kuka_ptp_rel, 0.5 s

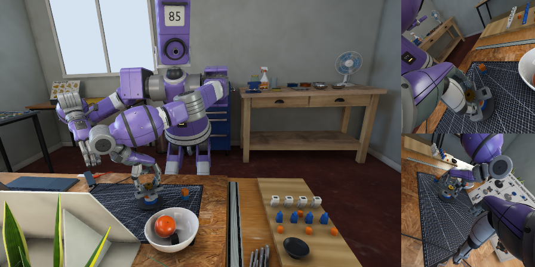R joints 41 61 6 129 81 -83 -8, 416 -258 171, 0 -1 -100, 70 71 -1, 96, tips 15 -12 123, 21 106 124, 4 106 125, -13 107 122. L joints 117 -11 -103 50 107 -115 -159, 470 -39 92, -1 4 -100, 75 -66 -3, 40, tips 15 -20 124, 24 -74 126, 6 -74 125, -10 -40 65. Torso joints 359. Base. Camera 1081 223 479, -94 -11 -32, -11 99 -4

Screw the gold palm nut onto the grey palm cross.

R: PTP_REL {A1 0.09, A2 0.03, A3 0.00, A4 0.05, A5 0.04, A6 -0.04, A7 0.08}
L: PTP_REL {A1 -2.35, A2 7.50, A3 6.31, A4 0.53, A5 9.83, A6 7.70, A7 28.64}
L: GRIP(40.0)
